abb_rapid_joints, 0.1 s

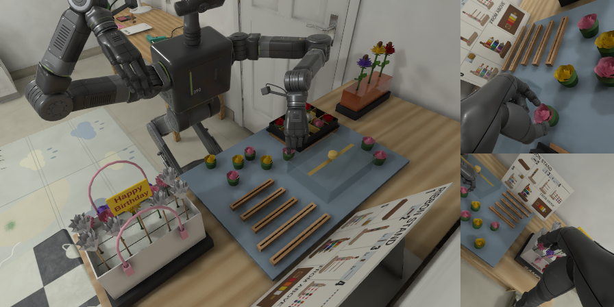R joints 150 73 -70 115 -68 115 -136, 296 -325 354, 0 0 -100, 99 11 0, 96, tips 15 -12 123, 21 106 124, 4 106 125, -13 107 122, -28 104 102. L joints 104 35 -88 102 79 -59 25, 540 38 65, 0 0 -100, -70 71 0, 16, tips 15 -25 125, 15 -70 125, 6 -43 72, -10 -40 64, -21 -39 58. Torso joints 175. Base. Camera 1020 -546 723, -60 42 -67, 62 78 -6
T_ROB_R: MoveAbsJ [150.5,73.1,-69.6,115.0,-68.0,115.3,-136.3], vmax, fine, tool0;
T_ROB_R: g_MoveTo 96.0;
T_ROB_R: Set_thumb [15.0,-12.1,123.0];
T_ROB_R: Set_index [21.1,105.7,124.2];
T_ROB_R: Set_middle [4.0,106.4,125.3];
T_ROB_R: Set_ring [-12.5,106.7,121.6];
T_ROB_R: Set_little [-28.1,104.4,102.2];
T_ROB_L: MoveAbsJ [103.7,35.0,-88.4,101.9,78.6,-58.8,25.5], vmax, fine, tool0;
T_ROB_L: g_MoveTo 16.3;
T_ROB_L: Set_thumb [15.2,-25.1,124.7];
T_ROB_L: Set_index [15.2,-69.6,125.4];
T_ROB_L: Set_middle [5.9,-43.3,72.3];
T_ROB_L: Set_ring [-9.7,-40.0,64.4];
T_ROB_L: Set_little [-21.3,-39.2,58.2];
Set_torso [174.6];
Set_base [0.0,0.0,0.0];

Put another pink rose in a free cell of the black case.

T_ROB_R: Set_thumb [14.9,-12.0,123.1];
T_ROB_R: Set_index [21.1,105.6,124.3];
T_ROB_R: Set_ring [-12.6,106.7,121.6];
T_ROB_L: MoveAbsJ [103.9,34.9,-88.3,101.8,78.7,-58.9,25.5], vmax, fine, tool0;
T_ROB_L: g_MoveTo 1.7;
T_ROB_L: Set_thumb [15.2,-28.7,124.8];
T_ROB_L: Set_index [15.3,-66.6,124.8];
T_ROB_L: Set_middle [5.9,-43.3,69.3];
T_ROB_L: Set_ring [-9.7,-41.0,62.4];
T_ROB_L: Set_little [-21.3,-40.2,56.2];
Set_base [0.0,-0.2,0.0];
